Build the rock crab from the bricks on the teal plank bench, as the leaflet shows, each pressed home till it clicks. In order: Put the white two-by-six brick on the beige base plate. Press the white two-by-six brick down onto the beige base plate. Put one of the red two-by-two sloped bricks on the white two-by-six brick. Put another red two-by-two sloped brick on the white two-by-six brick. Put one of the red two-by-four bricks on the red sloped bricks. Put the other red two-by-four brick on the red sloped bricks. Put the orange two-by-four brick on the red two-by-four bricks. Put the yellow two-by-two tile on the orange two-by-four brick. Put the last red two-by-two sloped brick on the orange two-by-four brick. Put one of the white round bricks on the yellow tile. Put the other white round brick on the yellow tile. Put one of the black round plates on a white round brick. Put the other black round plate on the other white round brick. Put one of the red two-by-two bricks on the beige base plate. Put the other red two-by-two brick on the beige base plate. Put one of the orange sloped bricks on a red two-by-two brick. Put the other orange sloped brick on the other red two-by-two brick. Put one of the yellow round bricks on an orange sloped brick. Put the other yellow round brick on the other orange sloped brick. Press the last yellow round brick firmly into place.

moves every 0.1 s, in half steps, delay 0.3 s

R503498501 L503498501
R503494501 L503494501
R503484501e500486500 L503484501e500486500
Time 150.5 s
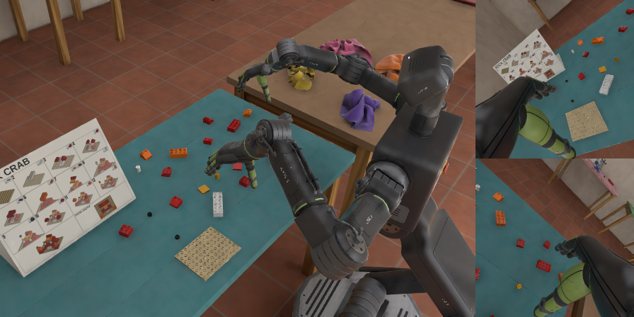C541 R524731607500600499416501554096t515488623i521606624m504606625r487607622l472604602e612711620 L507710477500600500584500446096t515512623i521394624m504394625r487393622l472396602e559686399

R503470501e500472500 L504470500e500474500
R503458501e500462500 L503458501e500462500
R503452501e499456498 L503450501e501454502
R503450501e499456498 L503450501e501454502
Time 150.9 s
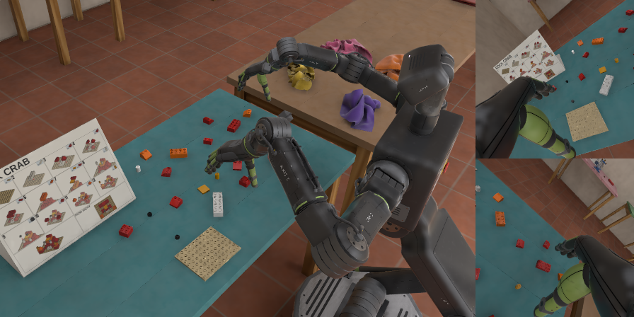C541 R524729607501600499416501554096t515488623i521606624m504606625r487607622l472604602e611710620 L507708477500600500584500446096t515512623i521394624m504394625r487393622l472396602e559685399

R504456500e499460498 L504454500e500458500
R504456500e500458500 L504454500e500458500
R503456501e500458500 L503454501e500456500
R503456501e500458500 L503456501e500458500
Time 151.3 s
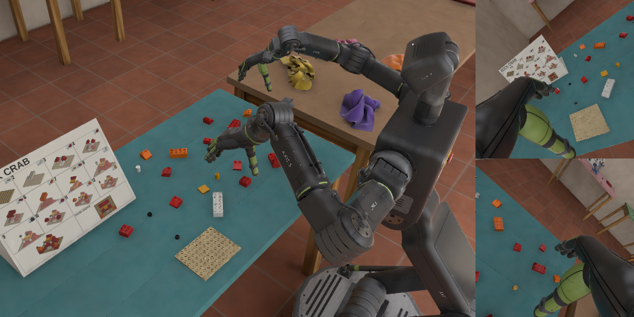C541 R524719607501600499416501554096t515488623i521606624m504606625r487607622l472604602e611700620 L507698477500600499584500446096t515512623i521394624m504394625r487393622l472396602e560675399

R503458501e499460498 L503458501e500460500
R503458501e499460498 L503458501e500460500
R503460501e500462500 L504460500e500462500
R503462501e500464500 L504462500e499464498
